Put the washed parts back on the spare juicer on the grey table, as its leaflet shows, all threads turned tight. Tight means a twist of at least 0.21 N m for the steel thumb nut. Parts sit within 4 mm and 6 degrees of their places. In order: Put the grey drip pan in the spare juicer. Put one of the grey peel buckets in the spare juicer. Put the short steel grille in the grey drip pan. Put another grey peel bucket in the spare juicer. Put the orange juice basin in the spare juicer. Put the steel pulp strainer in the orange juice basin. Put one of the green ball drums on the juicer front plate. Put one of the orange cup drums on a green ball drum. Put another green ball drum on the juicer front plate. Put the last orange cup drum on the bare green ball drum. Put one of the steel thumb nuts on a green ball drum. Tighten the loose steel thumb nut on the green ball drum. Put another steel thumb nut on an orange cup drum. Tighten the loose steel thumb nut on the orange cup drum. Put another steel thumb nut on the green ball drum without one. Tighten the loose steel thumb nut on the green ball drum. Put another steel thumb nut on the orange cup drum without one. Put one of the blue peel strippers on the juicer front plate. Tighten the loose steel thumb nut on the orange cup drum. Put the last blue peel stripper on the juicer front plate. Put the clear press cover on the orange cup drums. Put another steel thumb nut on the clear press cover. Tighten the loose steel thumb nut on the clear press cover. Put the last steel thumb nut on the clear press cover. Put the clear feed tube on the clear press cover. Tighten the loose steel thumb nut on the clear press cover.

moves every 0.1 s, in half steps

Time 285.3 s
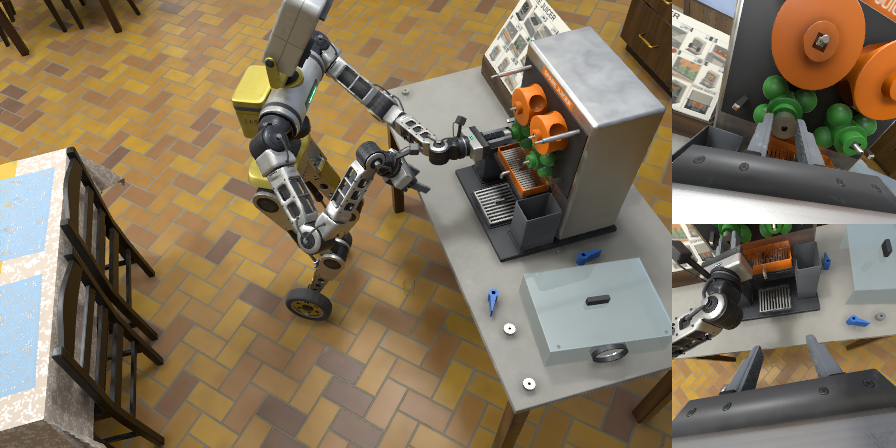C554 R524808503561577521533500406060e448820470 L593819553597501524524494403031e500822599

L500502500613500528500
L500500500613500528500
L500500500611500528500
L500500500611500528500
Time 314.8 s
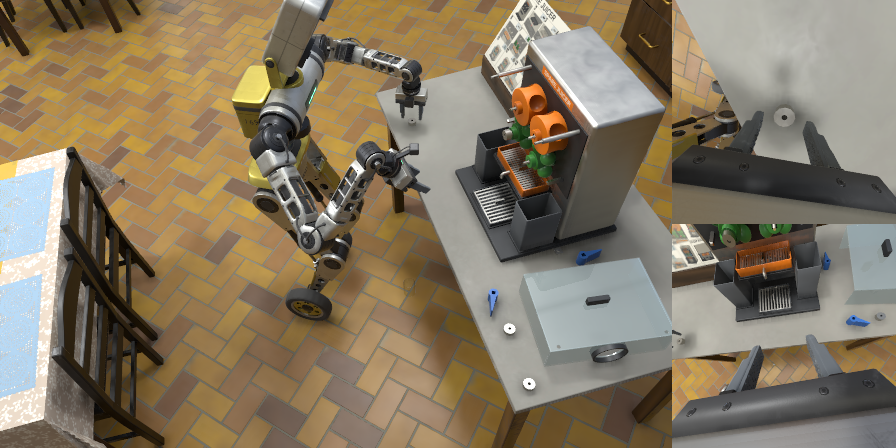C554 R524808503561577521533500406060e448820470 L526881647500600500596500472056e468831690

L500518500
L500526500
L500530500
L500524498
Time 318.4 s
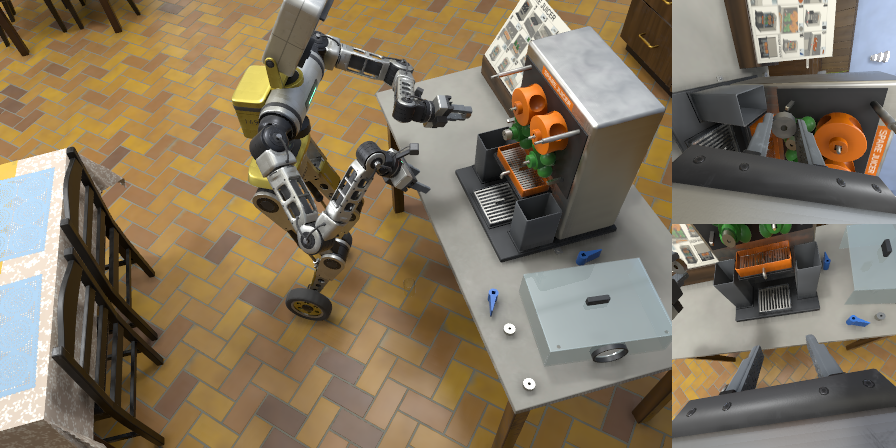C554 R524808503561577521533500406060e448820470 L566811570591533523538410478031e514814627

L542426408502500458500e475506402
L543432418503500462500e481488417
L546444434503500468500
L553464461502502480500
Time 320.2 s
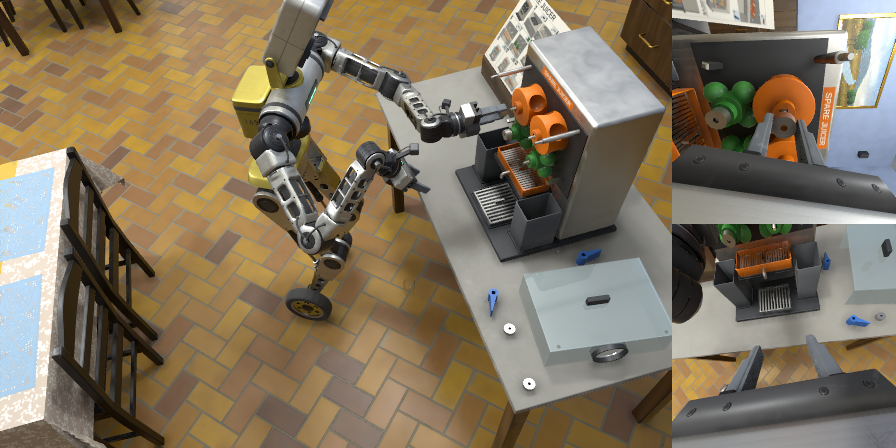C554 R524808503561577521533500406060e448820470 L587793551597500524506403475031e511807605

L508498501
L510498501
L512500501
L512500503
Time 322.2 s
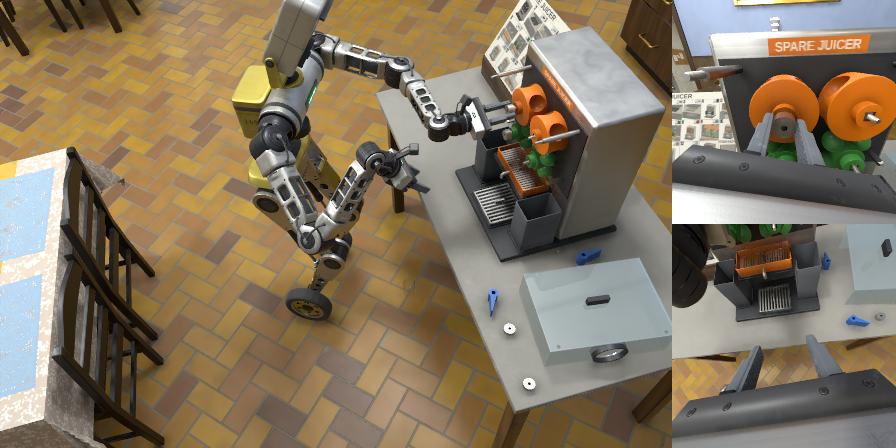C554 R524808503561577521533500406060e448820470 L592793553597500524523536410031e514795607

L502500502611500528500e504470502
L502500502611498528500
L502500502611500528500
L502500502611500528500e502464500
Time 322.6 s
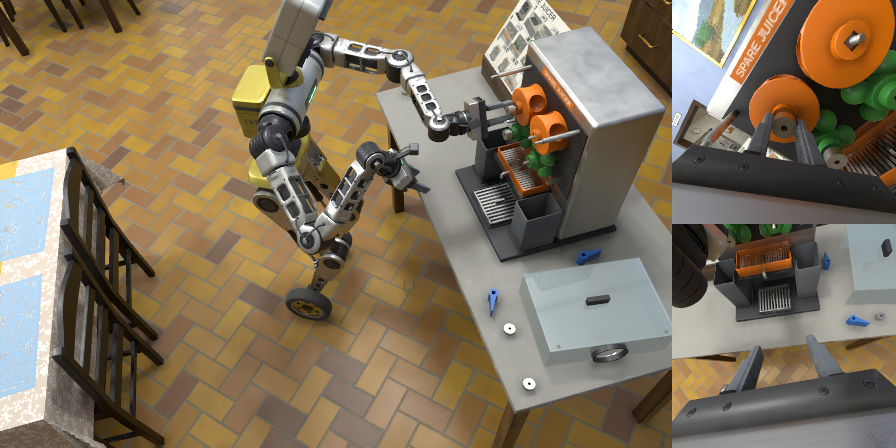C554 R524808503561577521533500406060e448820470 L592793553597500524508595469031e515789607

L502502502611500528500
L502502502611500528500
L502502502611500528500
L502502502611498528500
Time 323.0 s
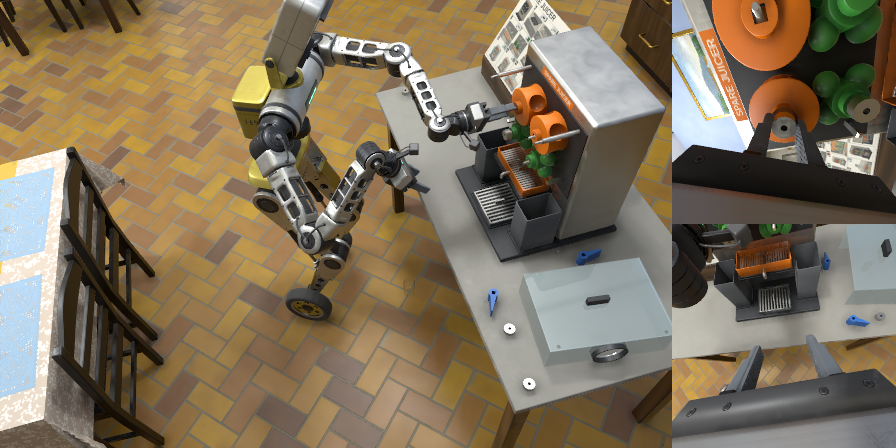C554 R524808503561577521533500406060e448820470 L592793553597500524488585550031e515782606

L502502502609498528500
L502502502609500528500e495472492
L502502502611500530500
L502502502611498530500
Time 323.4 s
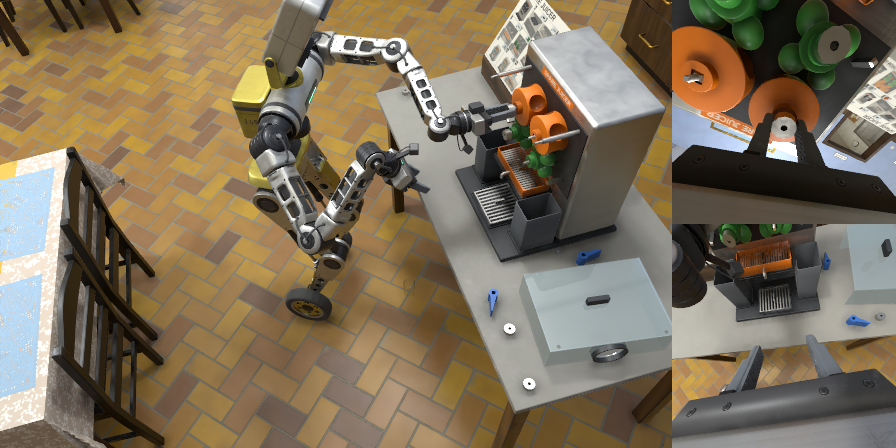C554 R524808503561577521533500406060e448820470 L592793552597500524476515596031e514776605

L502502504611498528500
L502502504611500528500e491472485
L502502504609498528500e491482493
L502502504609498528500e498498498
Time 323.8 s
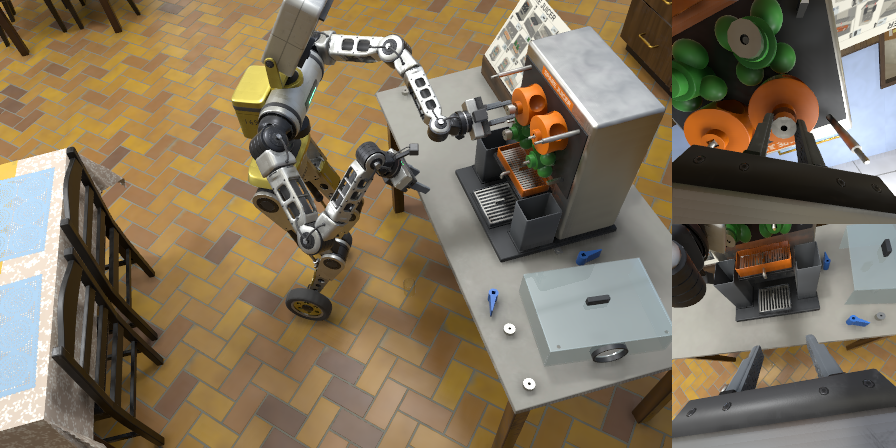C554 R524808503561577521533500406060e448820470 L592793552597500524481435574031e512771602

L502502504607500529500
L502502504592498524500e496494498
L502502504572498518500
L502502504539500511500
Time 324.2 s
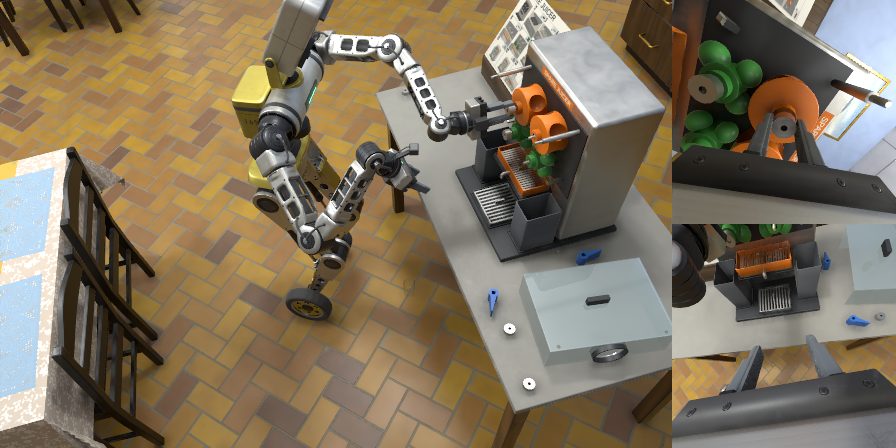C554 R524808503561577521533500406060e448820470 L592793552597500524495402521031e511770602

L502502504512498505500
hold
hold
L502502504498500500511
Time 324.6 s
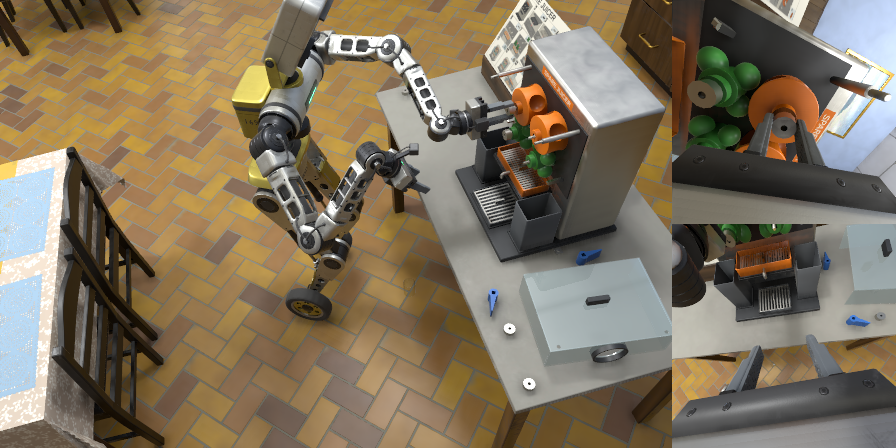C554 R524808503561577521533500406060e448820470 L592793552597500524495402518031e511770601

hold
hold
hold
L498500498494500499500
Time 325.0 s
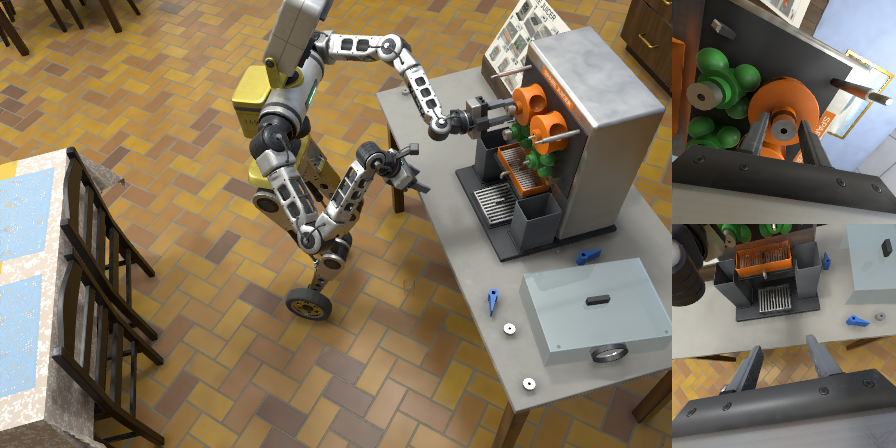C554 R524808503561577521533500406060e448820470 L593793553597500525495402519042e511770602

L498500498465500491500
L500500500432500482500
L500500500410500478500
L500500500399500475500
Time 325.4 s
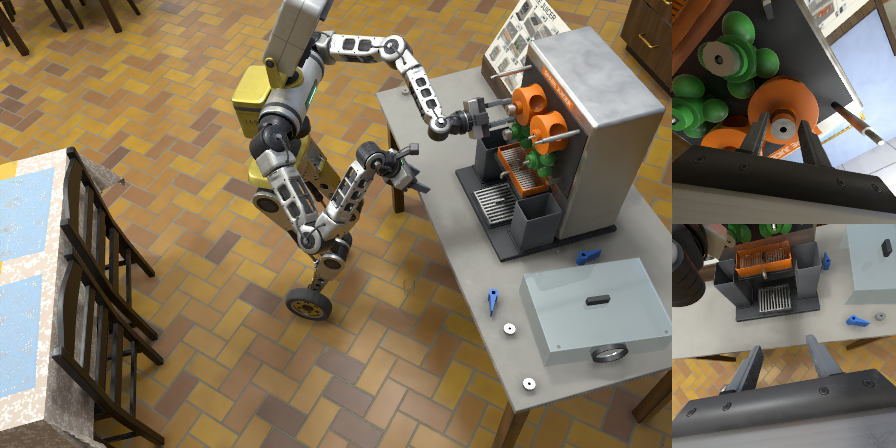C554 R524808503561577521533500406060e448820470 L592793553597501524484428567042e513773604

L500500500395498473500
L502502500395498473500
L502502500397500473500e505518506
L500500500397500471500
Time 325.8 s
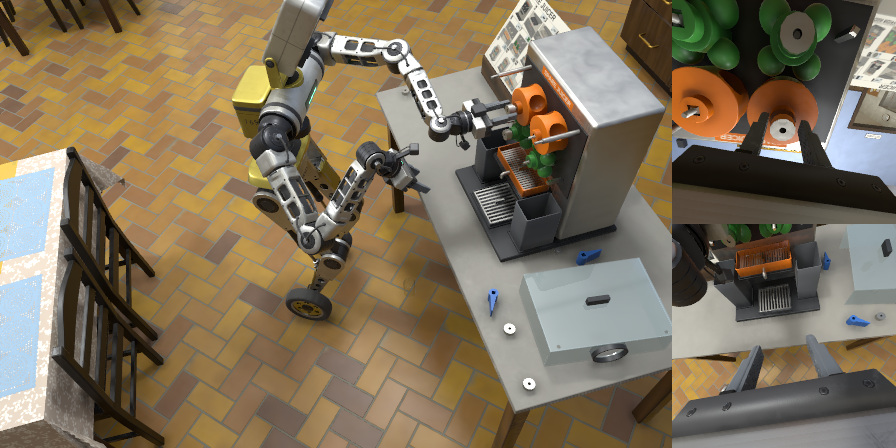C554 R524808503561577521533500406060e448820470 L593793553597500525475501597042e514778605

L498498498395500471500
L500500500395500473500
L500500500395500473500
L500500500395500473500
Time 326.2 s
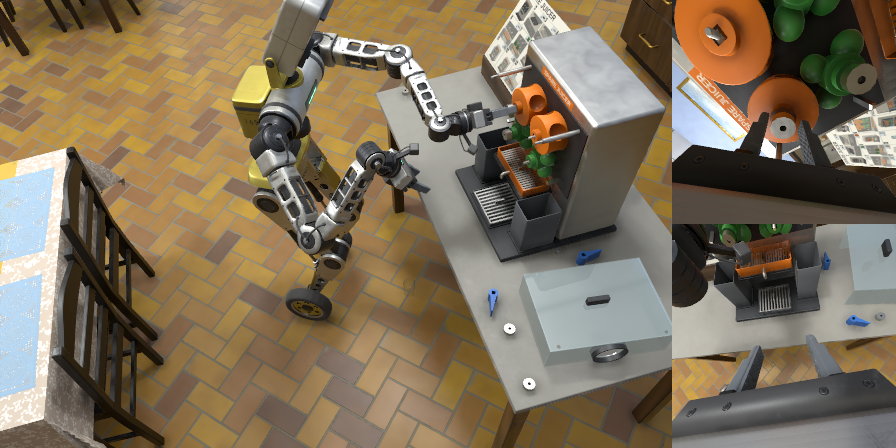C554 R524808503561577521533500406060e448820470 L592793553597500525483575565042e515784606

L500500500395500473500
L500500500395500473500e500522502
L500500500397500473500
L500500500397500473500
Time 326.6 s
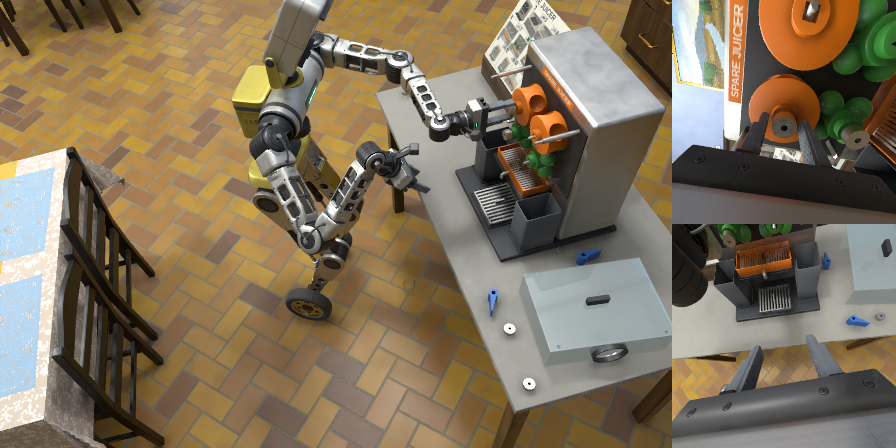C554 R524808503561577521533500406060e448820470 L592793553597500525502600491042e515789607

L500502500395500473500
L500500500395500473500
L500498498395500473500e496520496
L500500498395500473500
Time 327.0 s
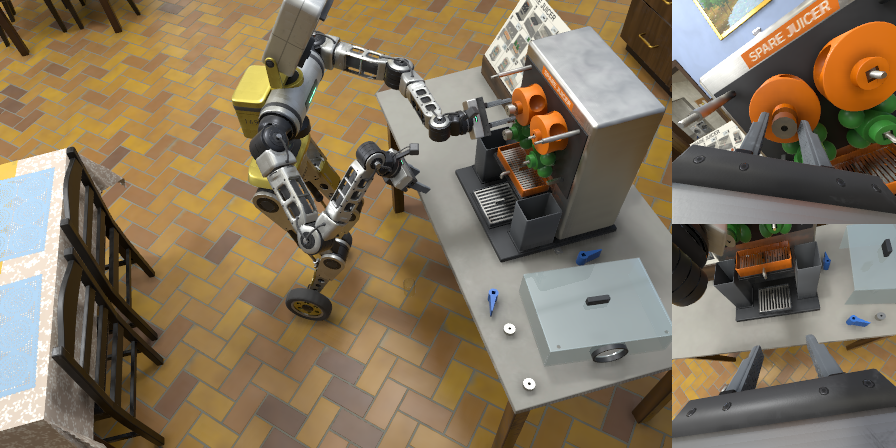C554 R524808503561577521533500406060e448820470 L592793553597500525520561423042e514795607

L500500500395500473500
L500500502395500473500
L500500500395500473500
L500500498397500473500e493516495
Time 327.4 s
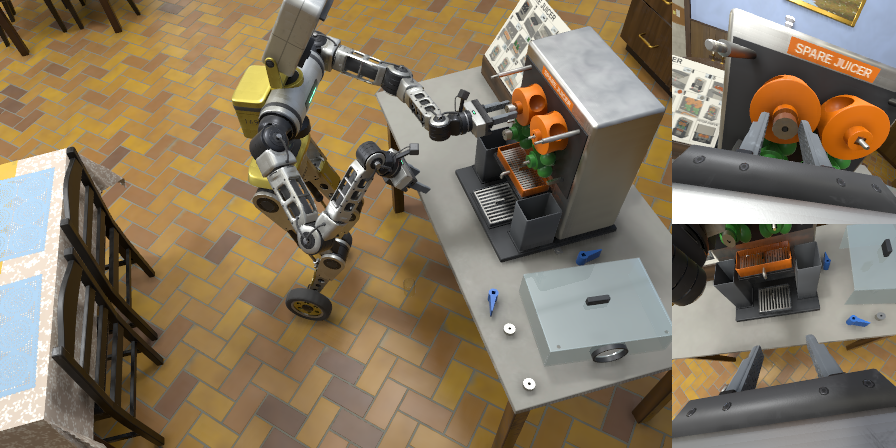C554 R524808503561577521533500406060e448820470 L593793553597501525525483405042e512802606

L500500500397500473500
L500500502399500475500
L500502500414500478500
L500498498432500482460
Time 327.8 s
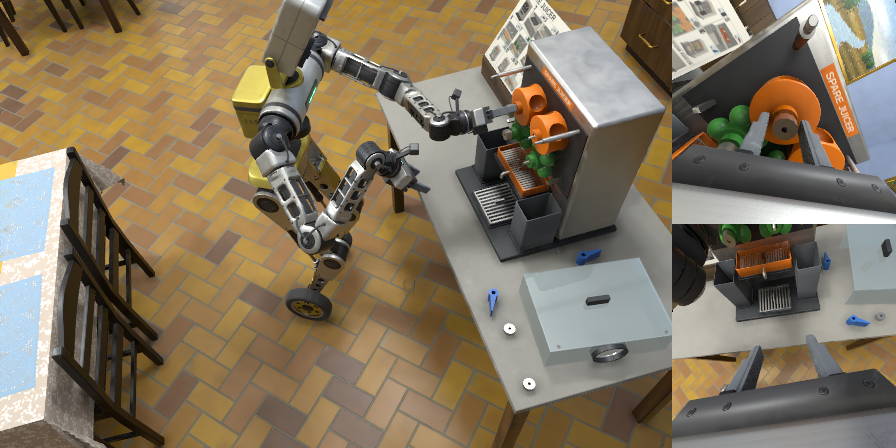C554 R524808503561577521533500406060e448820470 L593793553597500525516422439042e511806604

L498500500463500489460
L498502500488500497469
hold
L498502500508500501500
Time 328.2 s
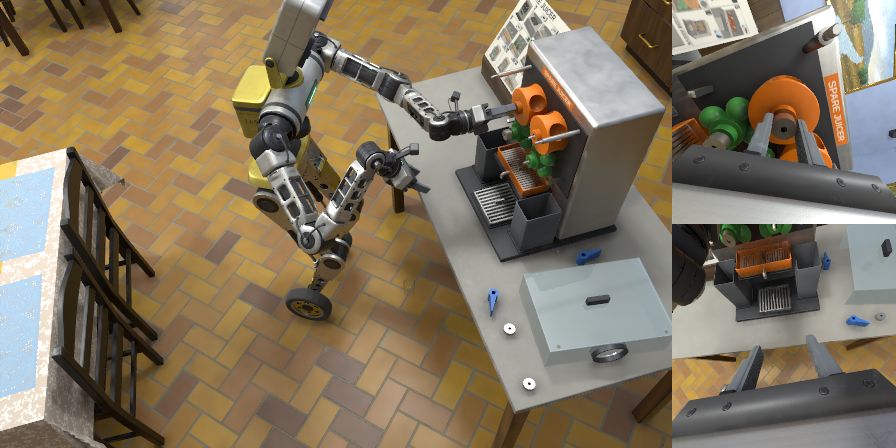C554 R524808503561577521533500406060e448820470 L593793553597500525513416448031e510807604

L498502500539500511500
L498502500574500520500
L498502500597500526500e513474509
L498502500607500529500
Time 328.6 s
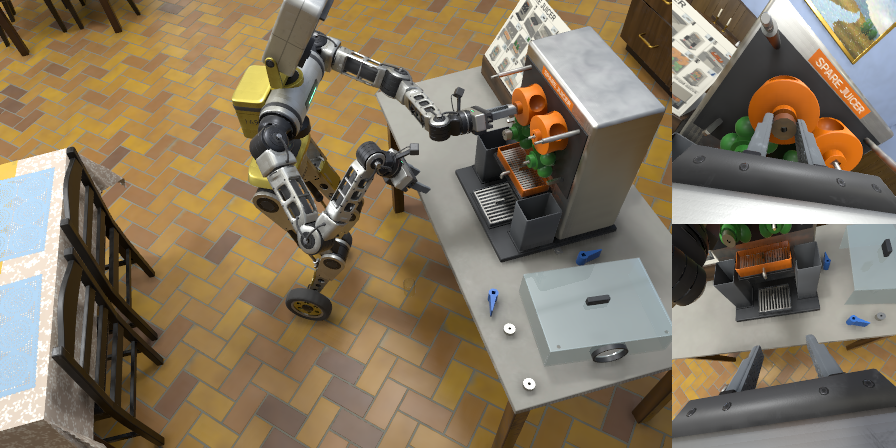C554 R524808503561577521533500406060e448820470 L593793553597500525522459411031e512804605

L498502502611500530500
L498502502613500530500
L498502502613500530500
L498502502611498528500e508468501
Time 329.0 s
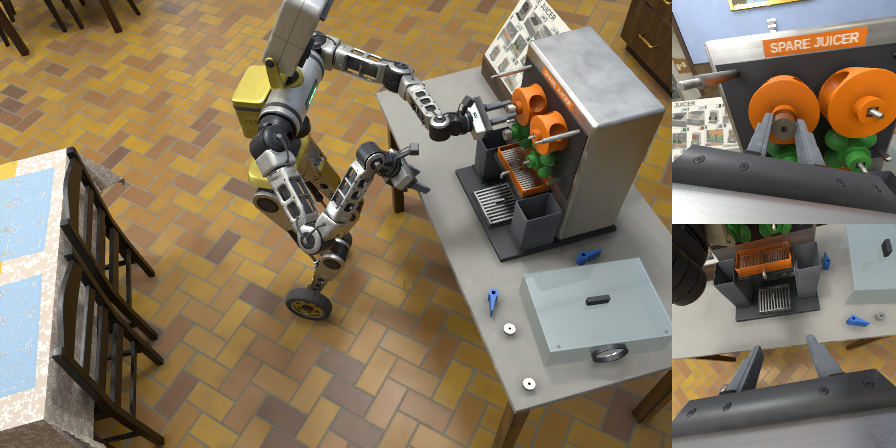C554 R524808503561577521533500406060e448820470 L593793553597500525522543413031e513799606

L498502502611498528500
L498502502613500530500
L498502502613498530500
L498502502613498530500
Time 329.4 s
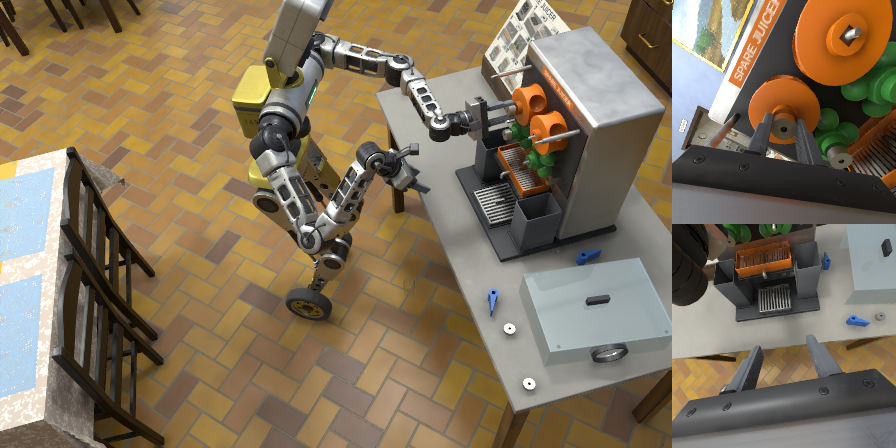C554 R524808503561577521533500406060e448820470 L593793553597500525506597475031e515792607

L498502502611500530500e504466500
L498502502611500528500
L498502502611498530500
L498502502613498530500
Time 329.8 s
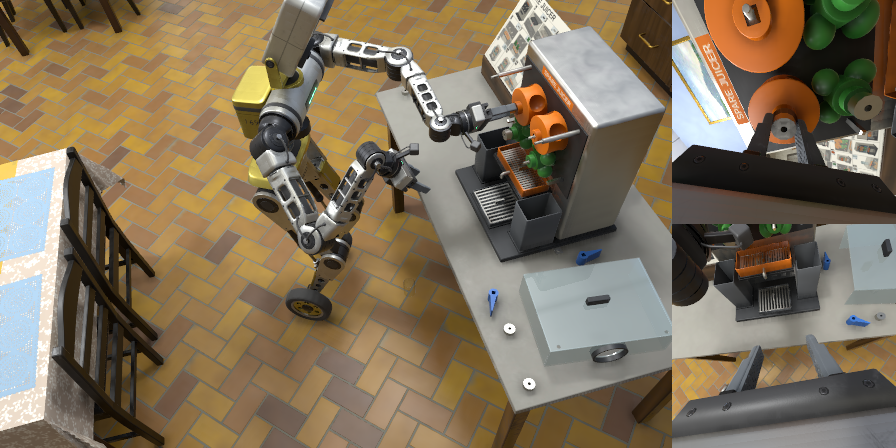C554 R524808503561577521533500406060e448820470 L593793553597500525486582555031e515786607

L498502502613500530500
L498502502611500530500
L498502502611498528500e495470490
L498502502613498528500
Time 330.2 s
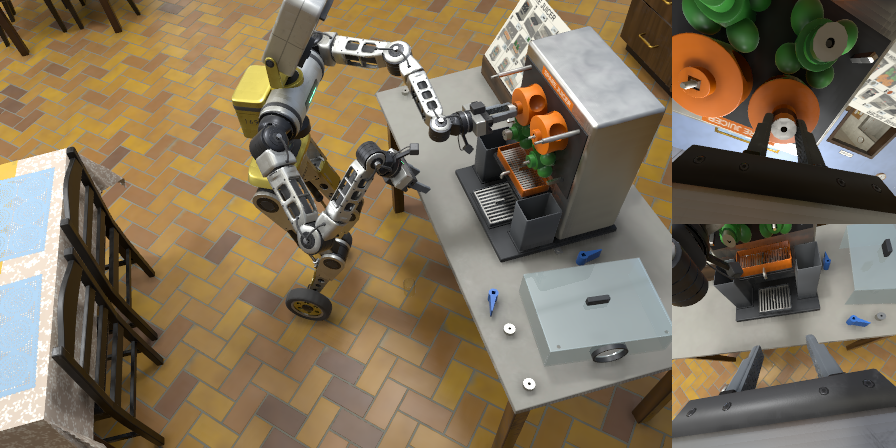C554 R524808503561577521533500406060e448820470 L593793553597500524476510597031e514780606

L498502502613498530500
L498502502611498530500
L498502502611498528500
L500502502609500528500e489470491
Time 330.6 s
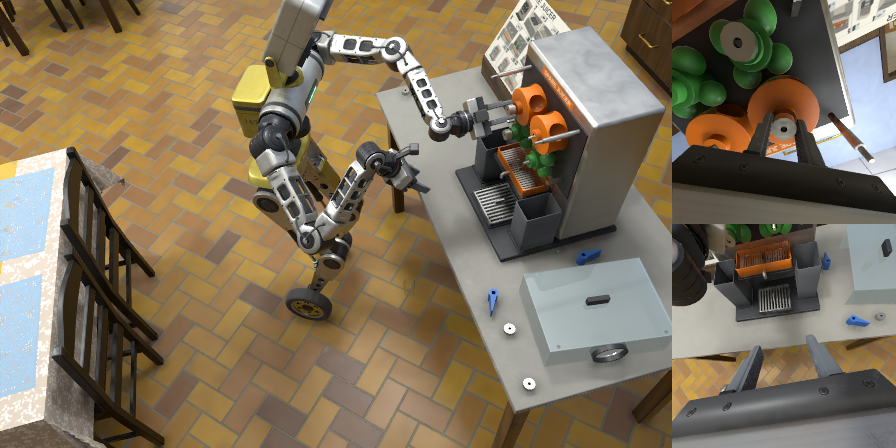C554 R524808503561577521533500406060e448820470 L593793553597500524482431570031e513775604

L500502502592498524500
L500502502572498520500
L500502502541500512500
hold
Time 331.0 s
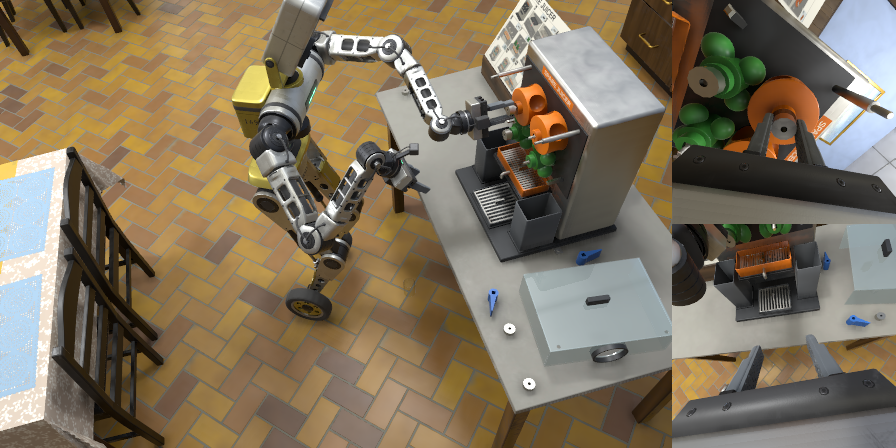C554 R524808503561577521533500406060e448820470 L593793553597500524492406533031e512771602

hold
L500502502500500500511
hold
hold
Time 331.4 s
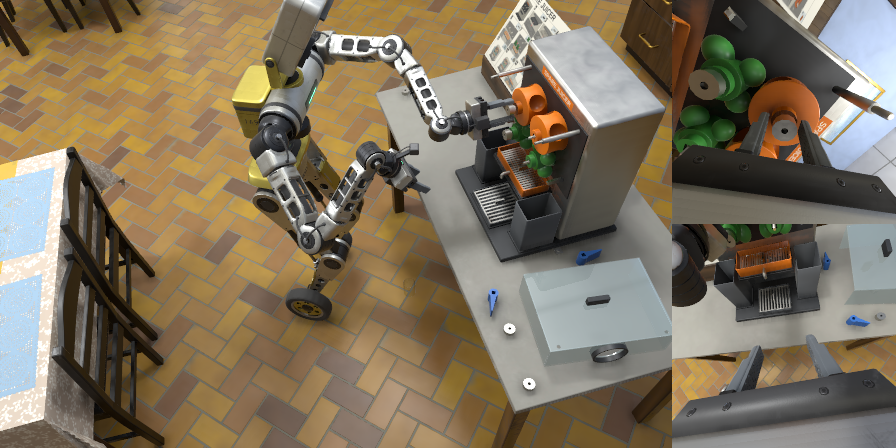C554 R524808503561577521533500406060e448820470 L593793553597500524491406533042e512771602

hold
L500498500494500499500
L500500500461500491500
L500500500426500482500
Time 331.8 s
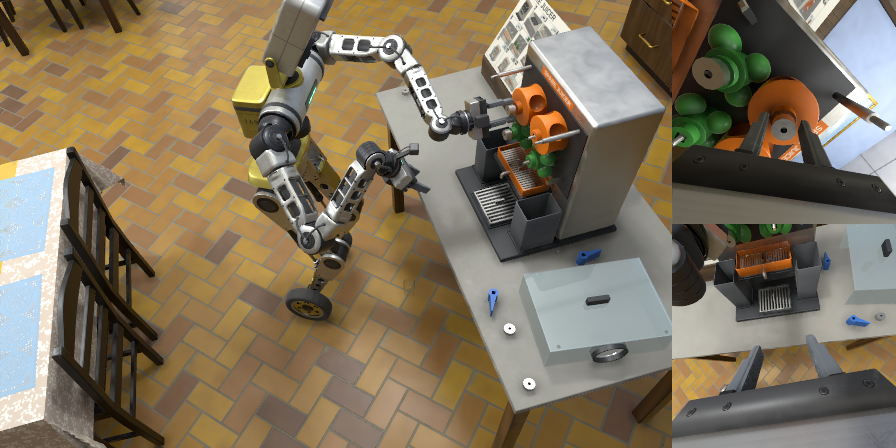C554 R524808503561577521533500406060e448820470 L593793553597500524487415551042e512772603

L500500500406500476500
L500500500395498473500
L500500500391498472500
L500500500391500472500e505518510
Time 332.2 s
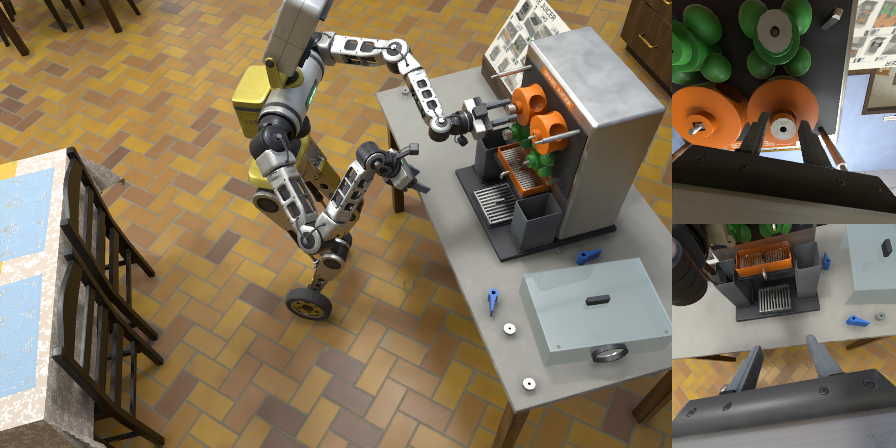C554 R524808503561577521533500406060e448820470 L593793553597500525476481595042e514777605

L500500500391500472500
L500500498391500472500
L500502500389500472500
L500500502389500472500
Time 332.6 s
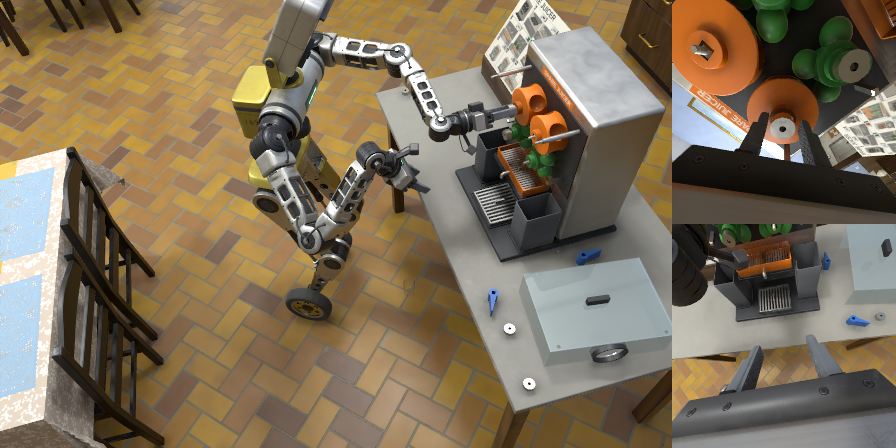C554 R524808503561577521533500406060e448820470 L593793553597500525481562576042e515783606

L500498500391498472500
L500500498391498472500e498524498
L500500498391500472500
L500500500391500472500
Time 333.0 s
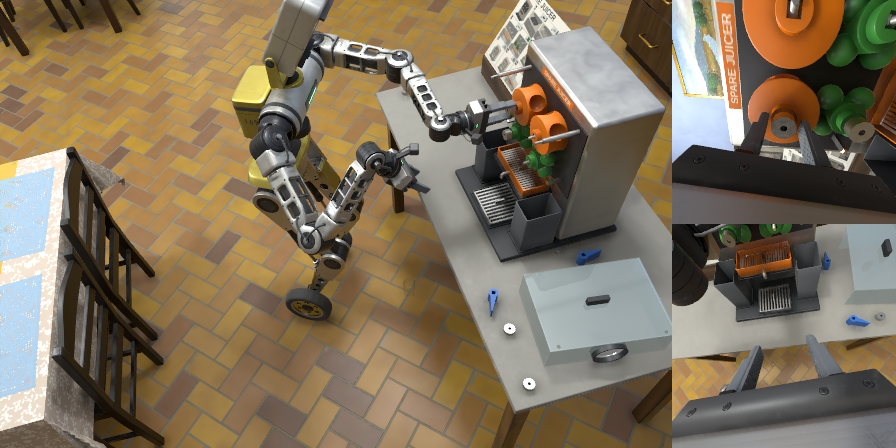C554 R524808503561577521533500406060e448820470 L593793553597500525499600503042e515788607

L500500500389500472500
L500500500389500472500
L500500500391500472500e498522496
L500500500391500472500
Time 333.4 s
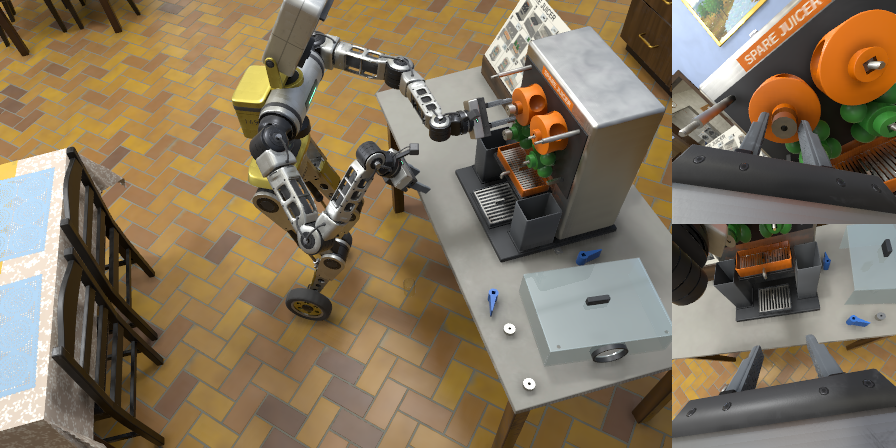C554 R524808503561577521533500406060e448820470 L593793553597500525518567428042e514795607

L500500500391500472500
L500500500389500472500
L500500500389500472500e493522495
L500500500391500472500
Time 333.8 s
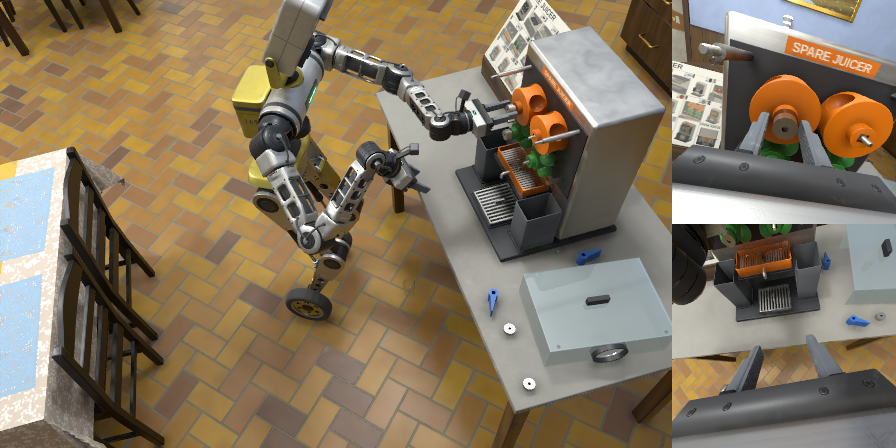C554 R524808503561577521533500406060e448820470 L593793553597501525525487404042e513801606

L500500500391500472500
L500500500393500473500
L500500500410500476500
L498500500430498482460e495508494
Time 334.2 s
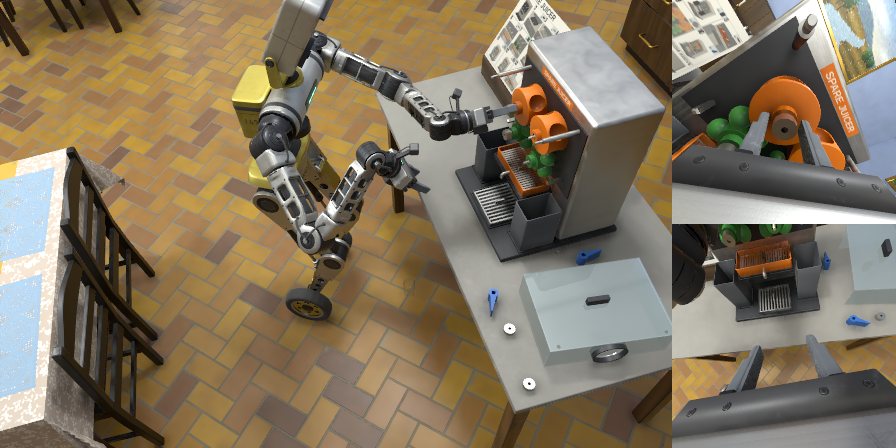C554 R524808503561577521533500406060e448820470 L593793553597500525516422439042e510806604

L498500500461500489460
L500500498488500497460
hold
L500502500500500500469
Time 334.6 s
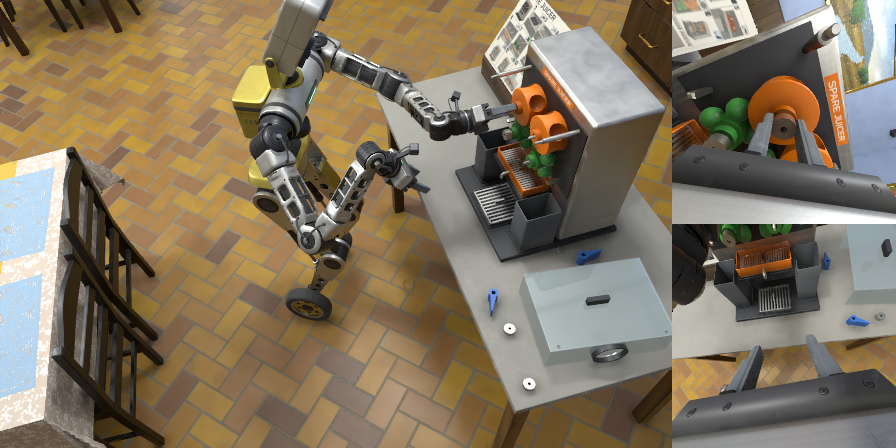C554 R524808503561577521533500406060e448820470 L593793553597500525513416448031e510806604

hold
L500502500506500503500
L500502500537500511500
L500502500572500520500
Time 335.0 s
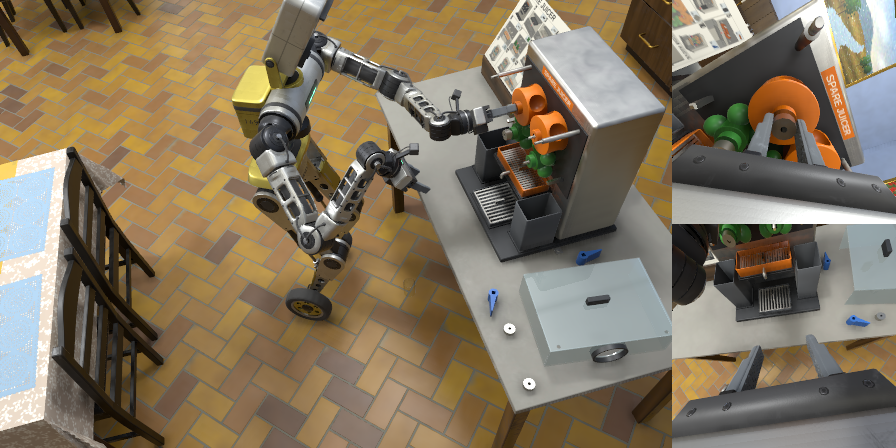C554 R524808503561577521533500406060e448820470 L593793553597500525517428433031e511805604

L500502500595500526500
L500502500607500527500
L500502500609500528500e511472507
L500502502609498530500
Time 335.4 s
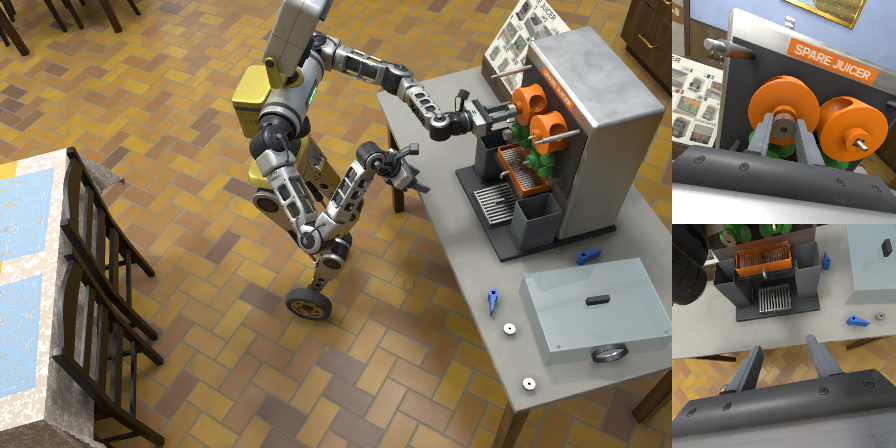C554 R524808503561577521533500406060e448820470 L593793553597500525525502403031e513801606

L500502502611498528500
L500502502611500528500
L500502502609498528500e506470501
L500502502609498528500
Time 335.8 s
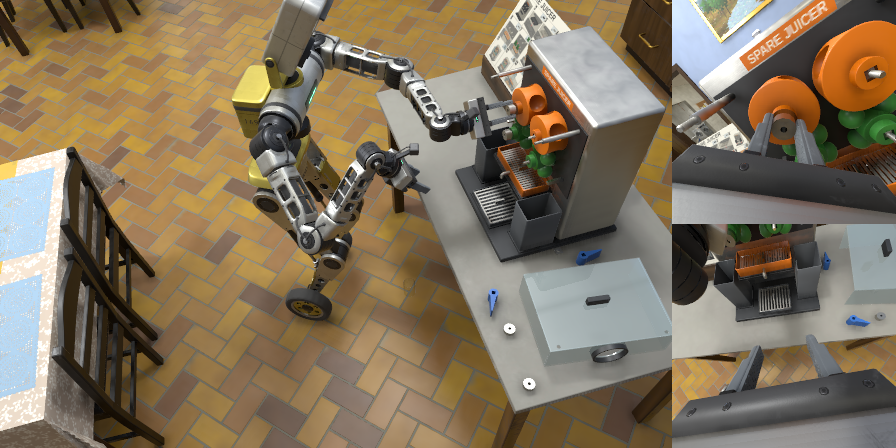C554 R524808503561577521533500406060e448820470 L593793553597500524516577439031e514795607

L500502502611498530500
L498502502611498528500
L498502504609500528500
L498502504609498528500e502468498
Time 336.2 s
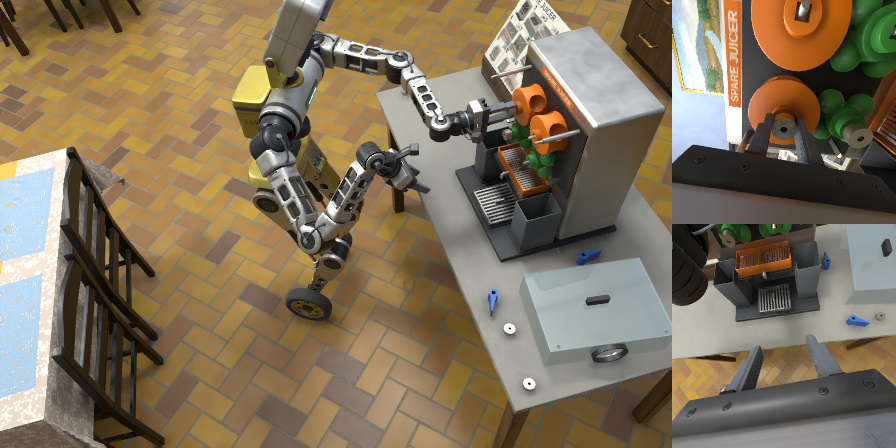C554 R524808503561577521533500406060e448820470 L593793553597500524496598518031e515790607

L500502504609498528500
L500502502609498528500
L500500502611498528500
L500500504611498528500
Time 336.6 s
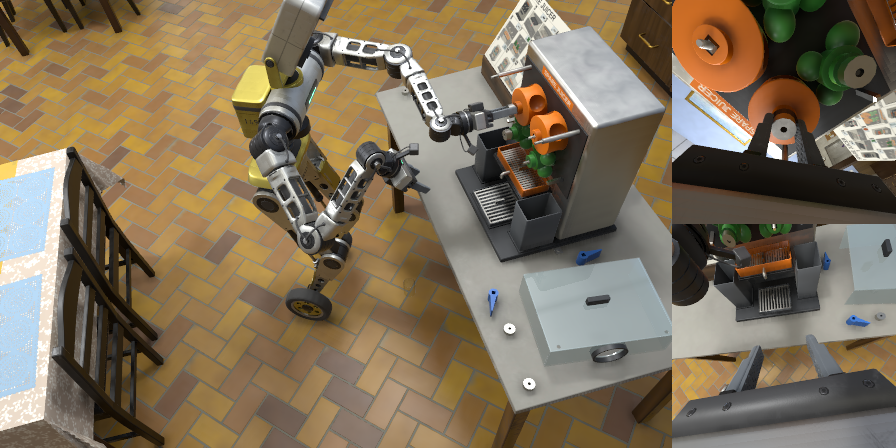C554 R524808503561577521533500406060e448820470 L593793553597499524479549584031e515783606

L500500504609498528500
L500500502609498528500e493468489
L500500502611498528500
L500500502611498528500
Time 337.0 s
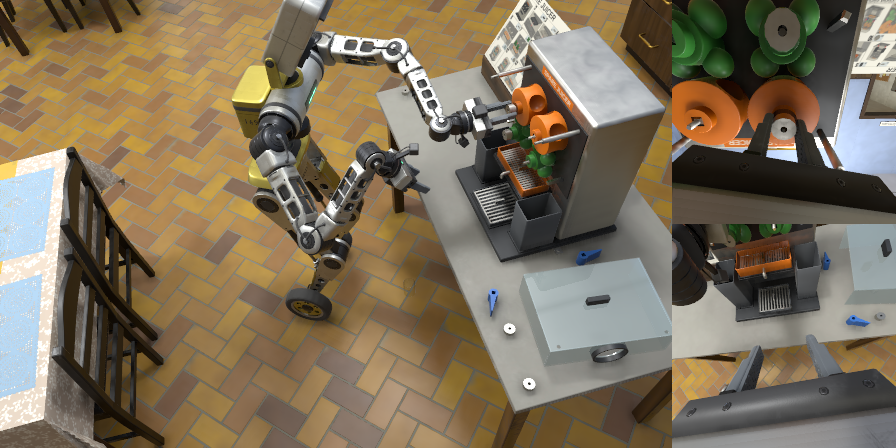C554 R524808503561577521533500406060e448820470 L593793553597500524477466591030e514777605

L500500502609498528500
L500500502607498527500
L500500502592498524500
L500500502570498518500
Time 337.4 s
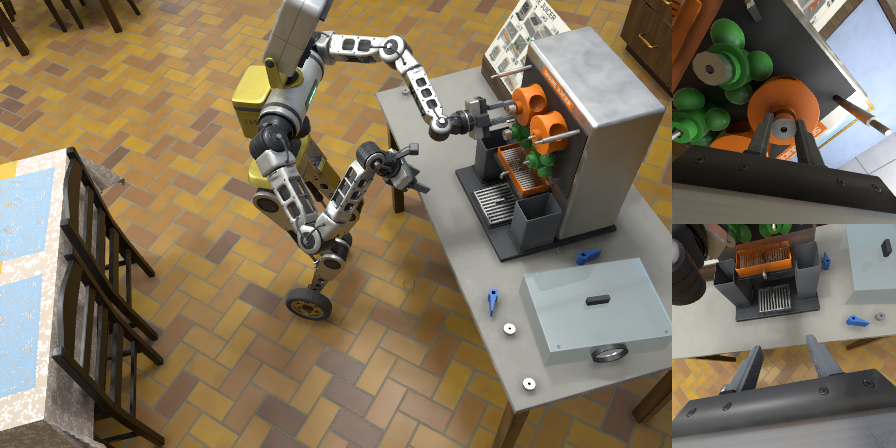C554 R524808503561577521533500406060e448820470 L593793553597500524489410543030e512772603

L500500502539498511500
hold
hold
hold
L500502502500500500512
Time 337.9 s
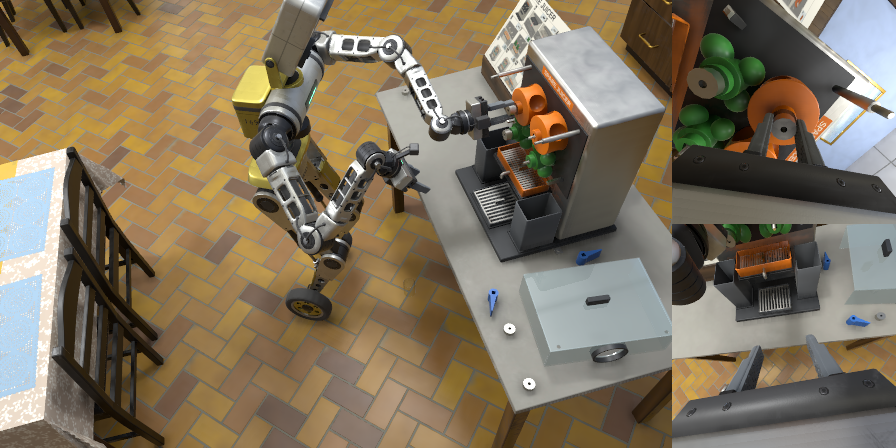C554 R524808503561577521533500406060e448820470 L593793553597500524492406533030e512772603

hold
hold
hold
L500498498480500496500
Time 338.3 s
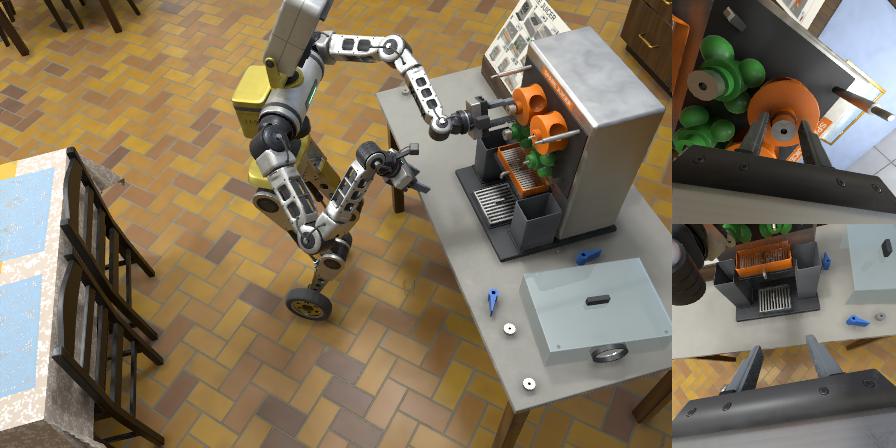C554 R524808503561577521533500406060e448820470 L593793553597500525492406533042e512772603

L500500498443500487500e502504498
L500500500414500478500
L500500498399500473500
L500500500393498473500
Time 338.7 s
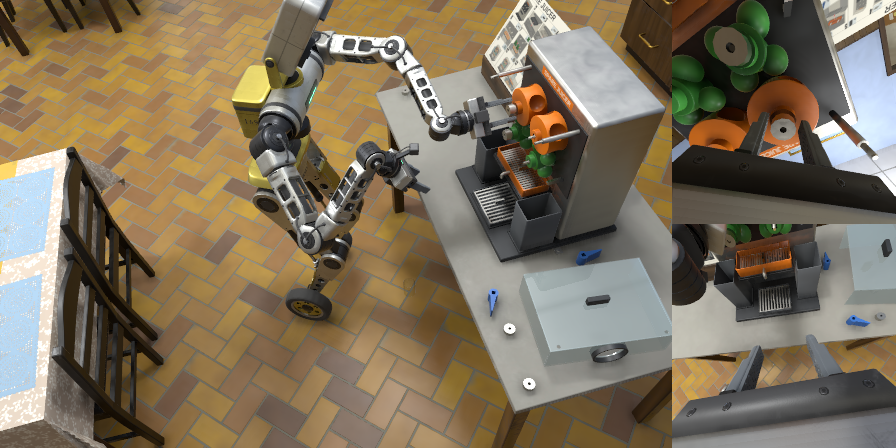C554 R524808503561577521533500406060e448820470 L593793553597500524480441579042e513774604

L500500500391498472500
L500500500389500472500
L500500500389500472500
L500500500391500472500
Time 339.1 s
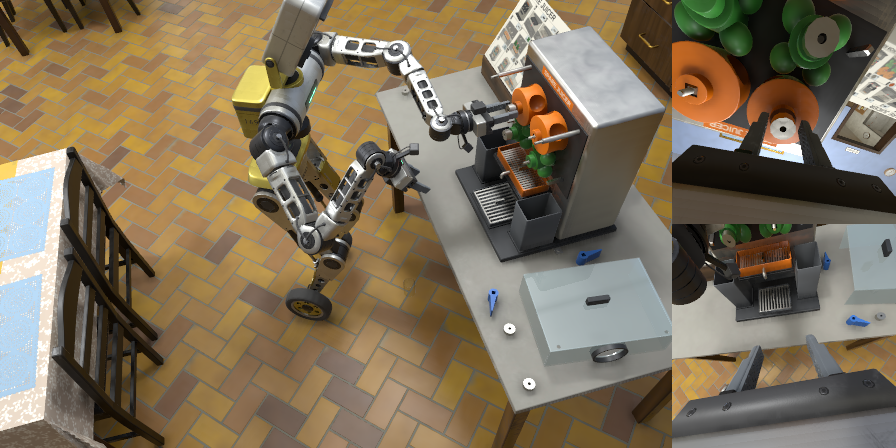C554 R524808503561577521533500406060e448820470 L593793553597501525476524594042e515780606

L500500500391500472500e504524504
L500500500389500472500
L500500500389498472500
L500500500391498472500
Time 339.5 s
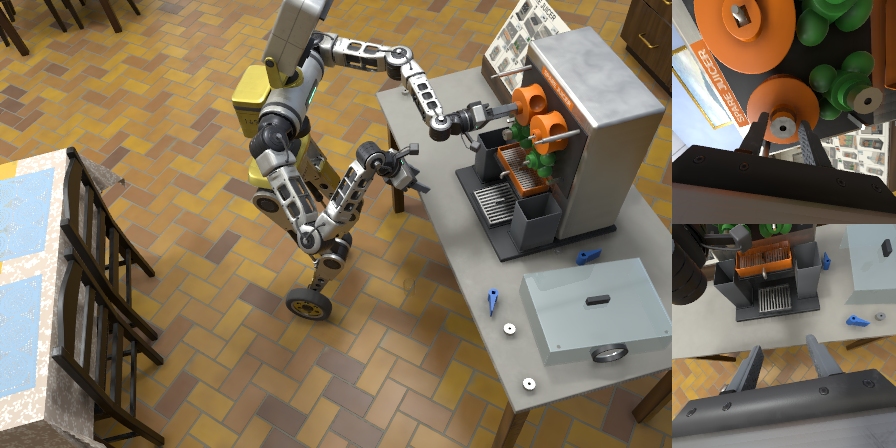C554 R524808503561577521533500406060e448820470 L593793553597501525488590543042e515787607

L500500498391500472500e500524498
L500500500389500472500
L500500500389500472500
L500500500391500472500
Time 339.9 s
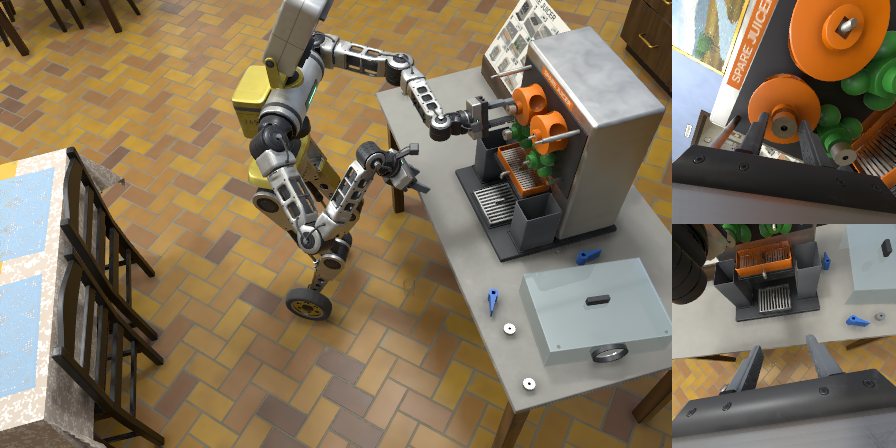C554 R524808503561577521533500406060e448820470 L593793553597501525509592462042e515793607

L500500498391500472500e496524496
L500500500389498472500
L500500500389498472500
L500500500391500472500
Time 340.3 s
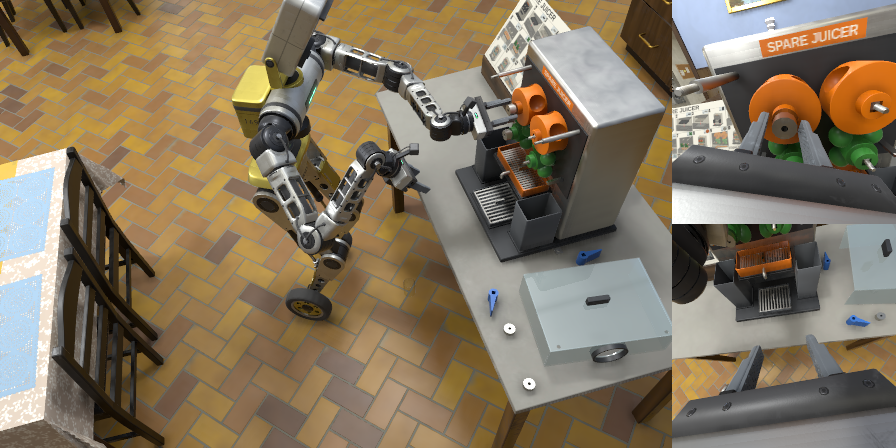C554 R524808503561577521533500406060e448820470 L593793553597501525524529407042e513799606

L500500500391500472500e494522499
L500500500391500472500
L500500500391500472500
L500500500399500473500
